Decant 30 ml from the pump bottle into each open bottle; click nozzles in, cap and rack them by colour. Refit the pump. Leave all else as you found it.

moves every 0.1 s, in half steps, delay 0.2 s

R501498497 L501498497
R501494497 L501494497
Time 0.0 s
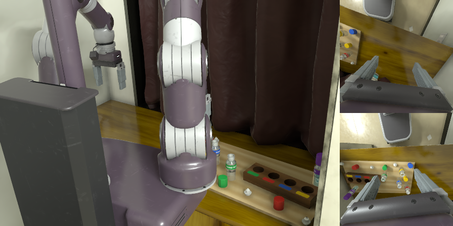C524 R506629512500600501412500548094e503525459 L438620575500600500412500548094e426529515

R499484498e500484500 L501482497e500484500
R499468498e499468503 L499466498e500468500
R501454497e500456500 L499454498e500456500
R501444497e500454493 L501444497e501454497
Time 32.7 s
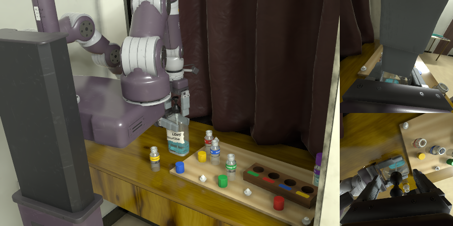C524 R495648574500600500557500418088e490525550 L501660567576514436436500423056e436591581

R499498498501606497500
R499498498502606499500
R499498498500606500500
R499498498500606500500
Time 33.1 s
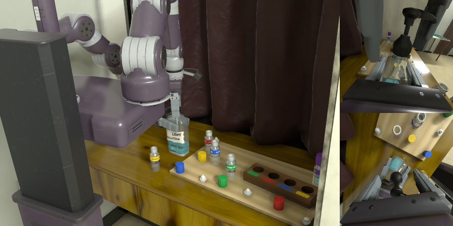C524 R495648574500600500484500401088e490525550 L501660567576514436436500423056e436591581

R499498498499606498500
R499498498499606498500
R499500498500608500500
R499500498500608500500
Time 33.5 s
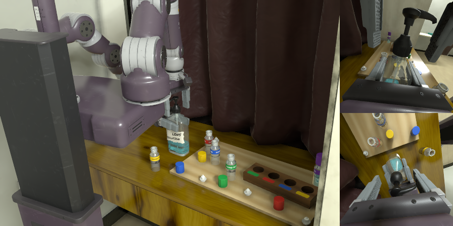C524 R495647574500600500414500449088e490525550 L501660567576514436436500423056e436591581

R499498498499606498500
R499498498499606498500
R499498498502606499500
R499498498502606499500
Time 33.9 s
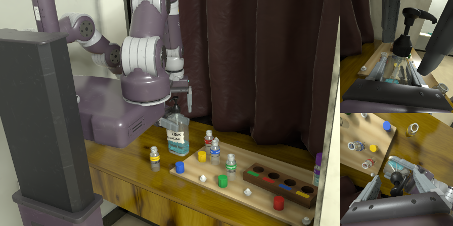C524 R495648574500600499403500525088e490525550 L501660567576514436436500423056e436591581

R499498498500606500500
R497498499500596500500
R499498498500580500500
R499498498500554500500
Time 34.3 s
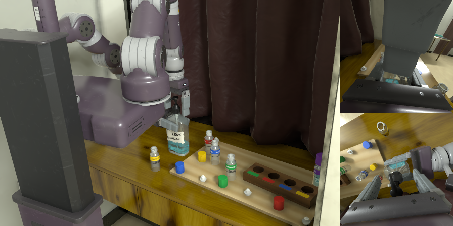C524 R495648574500600500440500580088e490525550 L501660567576514436436500423056e436591581

R499498498500526500500
hold
hold
R499498498500498500460
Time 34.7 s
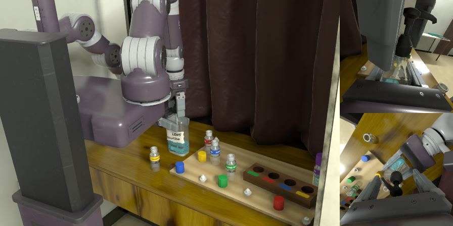C524 R495647574499600500469500595088e491525550 L501660567576514436436500423056e436591581

R499498498500498500460
R499498498500500500460
R499500498500500500476
hold
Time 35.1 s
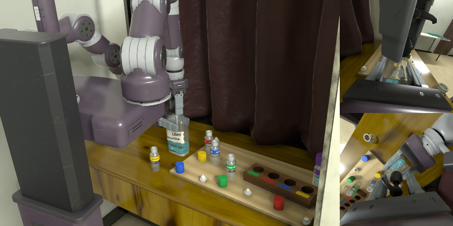C524 R495647574499600500468500595048e491525550 L501660567576514436436500423056e436591581

hold
hold
R499500498500500500493
R499498498500486500504
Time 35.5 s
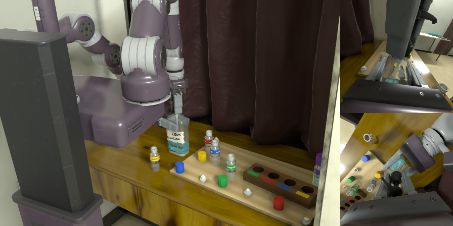C524 R495647574499600500468500595030e491525550 L501660567576514436436500423056e436591581

R499498498502462499500
R499498498502434499500
R499498498500410500500
R499498498500398500500
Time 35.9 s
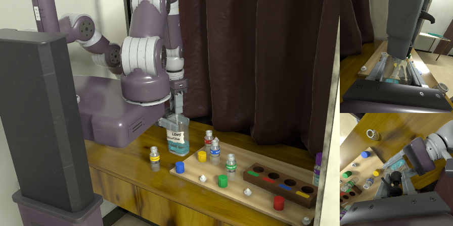C524 R495647574500600500452500588029e490525550 L501660567576514436436500423056e436591581

R499498498501394502500
R499498498501394502500
R499498498501394502500
R499500498501394502500
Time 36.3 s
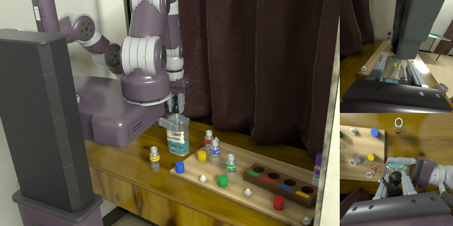C524 R495647574500600500405500532029e490525549 L501660567576514436436500423056e436591581

R499500498498394501500
R499500498498394501500
R498500497499394503500
R498500497499394503500
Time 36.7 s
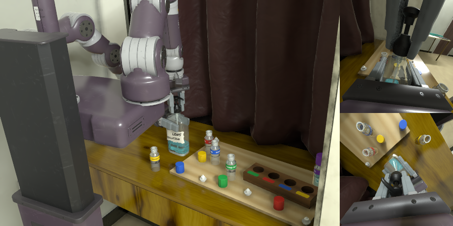C524 R495647574501600500414501448029e490525549 L501660567576514436436499423056e436591581

R498500497498394501500
R499500498497394502500
R501500497497394502500
R501500497498394501500
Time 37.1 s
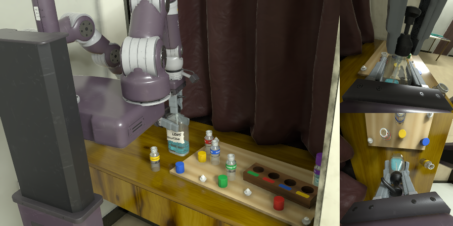C524 R495647574501600501466501406029e490524549 L501660567576514436436499423056e436591581

R500500496498392501500
R500500496498392501500
R501500497498394501500
R501500497497404499500
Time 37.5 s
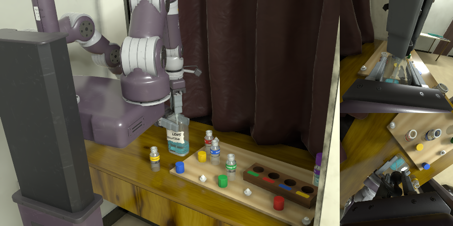C524 R495647574500600501542501409029e490524549 L501660567576514436436499423056e436591581

R501500497497420499500
R499500498498446501500
R499500498500474500500
R500496500
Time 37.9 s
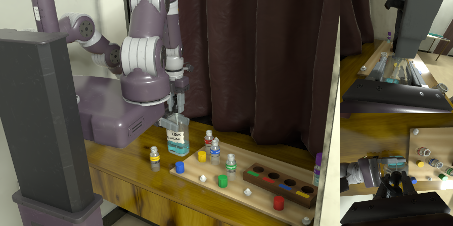C524 R495647574500600500588500453029e490525549 L501660567576514436436499423056e436591581

R499490498
R499484498
R499482498
R499486498
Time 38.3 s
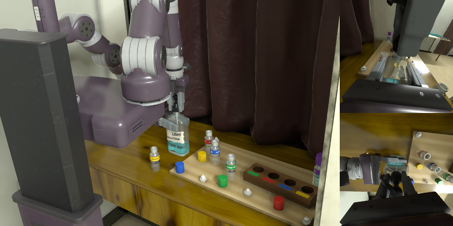C524 R495645574500600500591500459029e490523548 L501660567576514436436500424056e436591581

hold
hold
hold
R499480498
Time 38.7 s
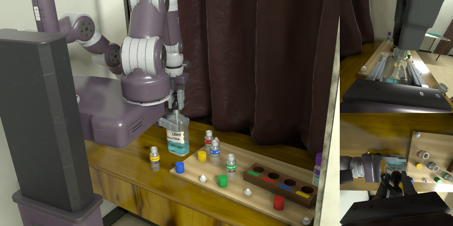C524 R495644574500600500591500459029e490522547 L501660567576514436436500423056e436591581

R499458498
R499428498
R499406498
R499390498
